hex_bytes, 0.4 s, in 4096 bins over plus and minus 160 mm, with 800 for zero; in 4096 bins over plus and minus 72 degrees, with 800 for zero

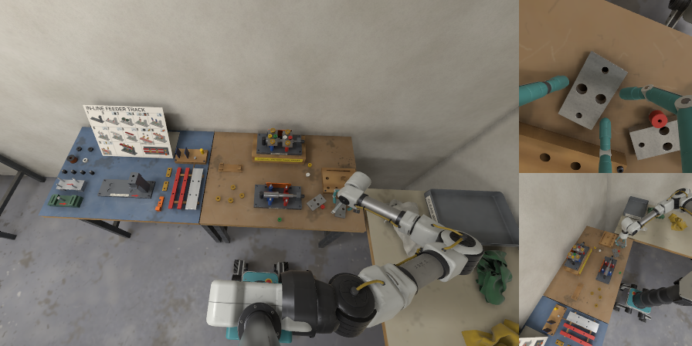R 395 1149 390, 0 100 0, -98 0 22, 62, tips 0 -59 199, 23 14 199, -23 13 199. Base. Camera 1172, -1 89 46, 100 1 0

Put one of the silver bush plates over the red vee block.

80B80184E7FE8047FFA54800800800800800800800800800800800800
